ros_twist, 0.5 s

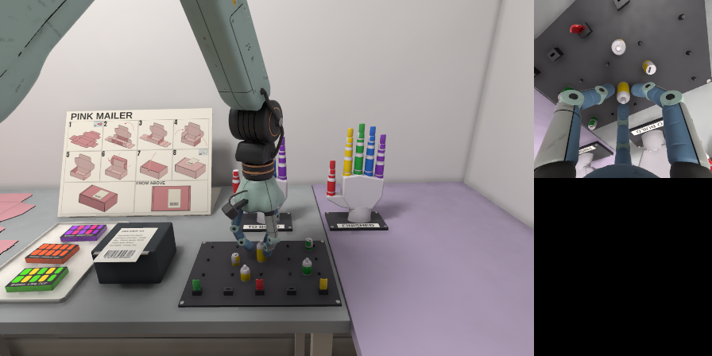R 449 24 44, 1 0 -100, 52 85 0, 30, tips 0 -23 147, 20 11 146, -20 12 146. Base. Camera -16 -276 400, 80 48 -36, 51 -86 -3

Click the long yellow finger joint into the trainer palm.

twist: {linear: {x: 0.000, y: 0.000, z: 0.000}, angular: {x: 0.00, y: 0.00, z: 0.00}}
gripper: {position: 0.018}
thumb: {thumb_x: 0.000, thumb_y: 0.015, thumb_z: 0.001}
index: {index_x: -0.012, index_y: -0.008, index_z: 0.001}
middle: {middle_x: 0.011, middle_y: -0.008, middle_z: 0.001}
cmd_vel: {linear: {x: 0.000, y: 0.000}, angular: {z: 0.000}}
